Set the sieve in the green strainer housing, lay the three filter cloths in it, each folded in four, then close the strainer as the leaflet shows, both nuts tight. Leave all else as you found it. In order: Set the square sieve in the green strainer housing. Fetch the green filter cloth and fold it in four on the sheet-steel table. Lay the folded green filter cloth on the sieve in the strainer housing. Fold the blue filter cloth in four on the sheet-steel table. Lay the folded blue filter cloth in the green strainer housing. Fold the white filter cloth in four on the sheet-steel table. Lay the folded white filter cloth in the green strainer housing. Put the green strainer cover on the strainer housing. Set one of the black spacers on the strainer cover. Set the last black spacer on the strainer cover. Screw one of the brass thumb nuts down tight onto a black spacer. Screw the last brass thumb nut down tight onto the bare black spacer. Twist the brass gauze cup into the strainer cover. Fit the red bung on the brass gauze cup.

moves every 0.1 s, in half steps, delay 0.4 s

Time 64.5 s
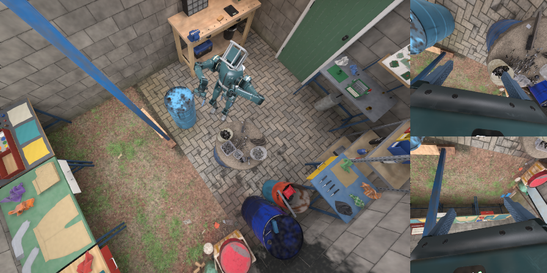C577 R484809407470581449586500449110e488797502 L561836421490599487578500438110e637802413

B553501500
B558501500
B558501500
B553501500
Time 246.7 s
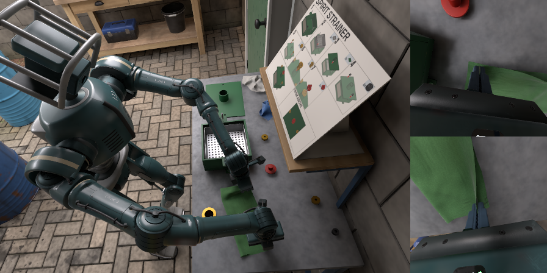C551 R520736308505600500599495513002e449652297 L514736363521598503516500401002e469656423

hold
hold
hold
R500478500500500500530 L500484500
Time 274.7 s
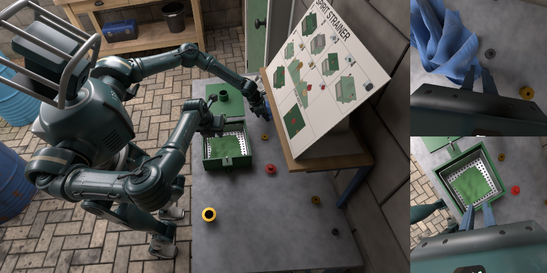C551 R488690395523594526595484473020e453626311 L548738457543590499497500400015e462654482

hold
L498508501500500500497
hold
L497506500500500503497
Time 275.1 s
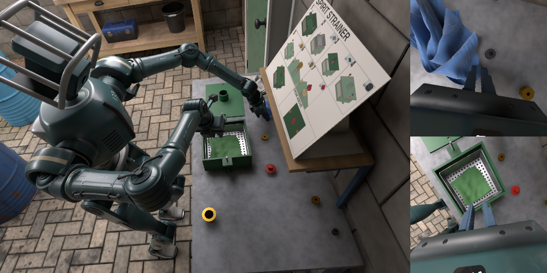C551 R488690395523594526595484473020e453626311 L548738457543590499497500400009e462654482

hold
L499508498
L499508498500502500507
hold
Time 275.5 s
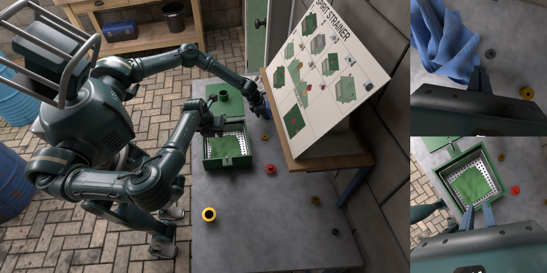C551 R488690395523594526595484473020e453626311 L548738458543590499497500400003e462654482

hold
hold
hold
L499506498
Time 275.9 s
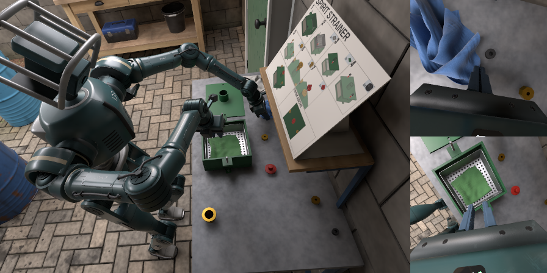C551 R488690395523594526595484473020e453626311 L548738458543590498496500400002e462654482

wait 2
R502498499504502499521 L491488511501500502490
R500496497506502498500 L483470520
R499492496509502498500 L478446532
R499490496511502498500 L470432539498500501500
R500490494513502497500 L467426542
R500490494513504497500e495506486 L467430542e457460551
R499490493511504498500e490500474 L466430543
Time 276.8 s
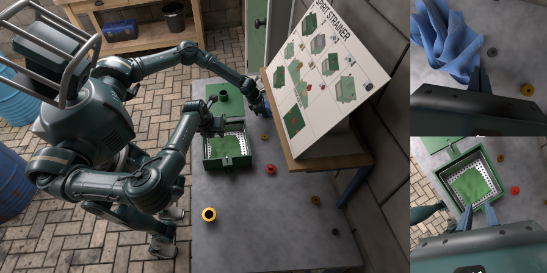C551 R488690395524593527595484472027e452626309 L546737459542591499496501400002e460652486

R499490493513502497500e489502472 L466428540501498502500
R500490494513502497500e489506472 L471424533
R500490494513502499500e490508477 L475420527500496500500
R500490494511502498500 L482416519500494500500
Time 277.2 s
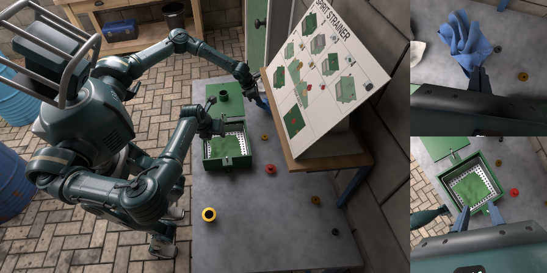C551 R488687394526590535594485469041e451627304 L540722467542591498496500400002e451643498

R498490494513502497500 L486414512500494500500
R499490493513504497500 L490412506500494500500
R500490494511504498500 L491414505501492502500
R500490494511502498500 L490414506501492502500
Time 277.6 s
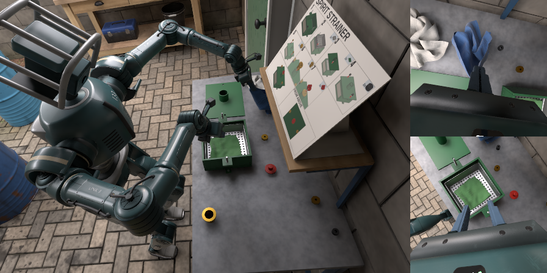C551 R488685393529586543593486465041e448628298 L533705475542591499497500400002e442637506

R500490494513502497500 L490414506500492500500e492470499
R499490493513502497500 L490412506500492500500
R499490493513502497500 L490412504500492500500
R500490494511502498500 L487416498500492500500
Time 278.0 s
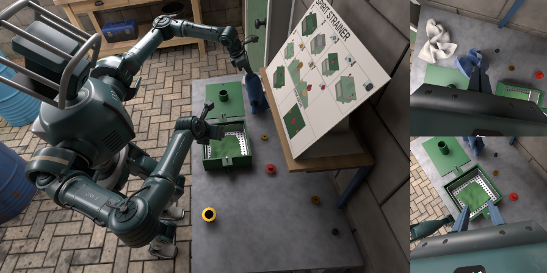C551 R487682391532580551591488461041e446630293 L529683478542591501503500400002e438633508

R502490493511504498500 L485418486500490500500
R499490493513504497500 L480426467501488502500
R499490493514502498500 L476434452501488502500e510462478
R499490493511502498500 L476444439500486500500e512458474
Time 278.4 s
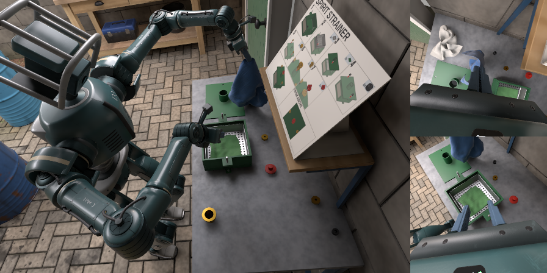C551 R487680390534575557591490459041e443632288 L527666479542591503508500400002e437627508

R499488493511502498500 L473450433500486500500
R500488494513502497500 L473452433500486500500
R502490493513504497500 L473452433500486500500
R499490493513504497500 L473452433500486500500
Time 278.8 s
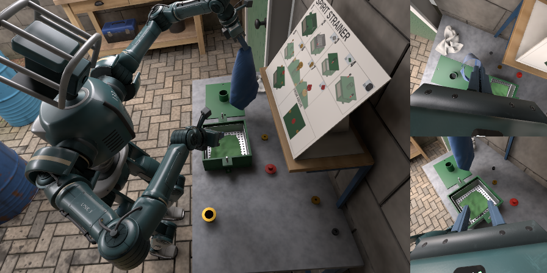C551 R487678388537567564589493456041e440635283 L523647472541591507517500402002e438620504

R499488493513502497500 L473452433500486500500
R501488492511502498500 L473452433500486500500e512456453
R499490493511502498500 L473454433500486500500e509454450
R500490494511502498500 L474456440500486500500
